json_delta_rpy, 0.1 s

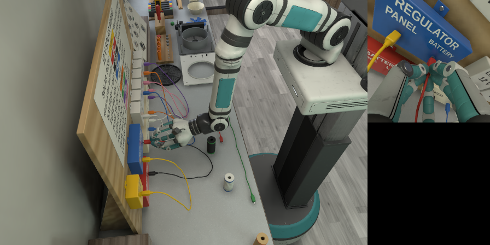R 661 148 243, 94 1 -34, -10 -95 -29, 9, tips 0 -13 146, 12 -4 146, 6 10 146, -8 10 146, -12 -4 146. Base. Camera 561 767 1059, -1 -65 -76, -100 8 -5

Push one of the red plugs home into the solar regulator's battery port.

{"arm": {"position": {"x": 3.9, "y": 0.0, "z": 1.4}, "grip": 0.00, "thumb": {"thumb_x": 0.0, "thumb_y": 3.7, "thumb_z": -1.5}, "index": {"index_x": -4.4, "index_y": 1.4, "index_z": -2.4}, "middle": {"middle_x": -3.1, "middle_y": -4.1, "middle_z": -2.5}, "ring": {"ring_x": 3.0, "ring_y": -4.1, "ring_z": -2.4}, "little": {"little_x": 4.6, "little_y": 1.3, "little_z": -2.4}}, "base": {"forward": -0.3, "left": 0.0, "turn_left": 0.0}}
